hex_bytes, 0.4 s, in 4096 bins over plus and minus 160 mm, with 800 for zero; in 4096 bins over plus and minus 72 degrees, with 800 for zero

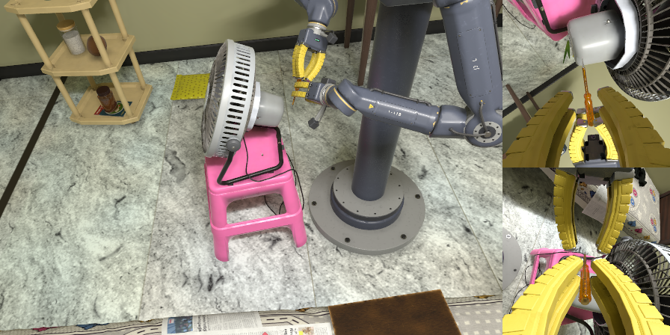R 95 784 1080, -34 68 -65, -82 -55 -15, 9. L 92 804 1033, -45 47 76, -82 -55 -15, 35. Camera 1589, -7 74 66, 100 10 0

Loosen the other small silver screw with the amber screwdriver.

8077F982A800800800FEE8018007FF800800800B14
